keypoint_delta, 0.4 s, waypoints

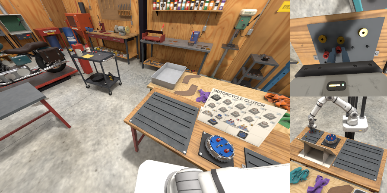R 727 709 39, 0 100 0, -85 0 53, 18. Base. Camera 1584, 0 68 74, 100 0 0

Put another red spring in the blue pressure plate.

R488461513485500510515500491 B500500500
